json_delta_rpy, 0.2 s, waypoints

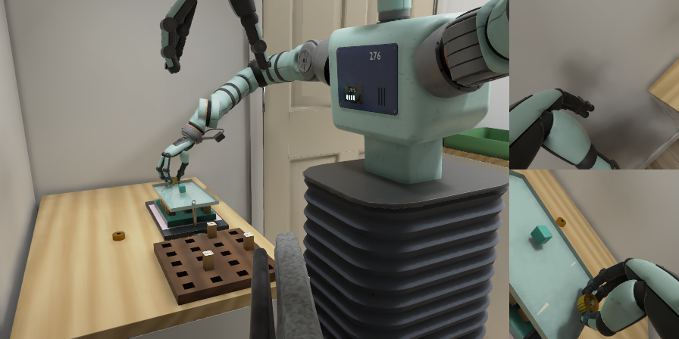R 422 -367 56, 10 -1 -99, 98 17 10, 16, tips 8 27 103, 21 54 105, 3 58 105. L 499 267 355, 0 0 -100, -100 0 0, 81, tips 13 10 103, 18 -89 104, 3 -90 105. Base. Camera 638 671 350, -39 -89 -25, -92 40 -1

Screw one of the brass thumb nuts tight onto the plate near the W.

{"right": {"position": {"x": 0.2, "y": -1.9, "z": 0.5}, "rotation": {"roll": 0.0, "pitch": 0.1, "yaw": -1.5}, "grip": 0.01, "thumb": {"thumb_x": 12.8, "thumb_y": 27.8, "thumb_z": -13.1}, "index": {"index_x": -4.8, "index_y": -20.3, "index_z": -8.8}, "middle": {"middle_x": 0.3, "middle_y": -12.4, "middle_z": -4.7}}, "left": {"position": {"x": -0.3, "y": -0.6, "z": 0.2}, "rotation": {"roll": 0.1, "pitch": 0.0, "yaw": 0.0}}, "base": {"forward": 0.0, "left": -0.1, "turn_left": 0.0}}
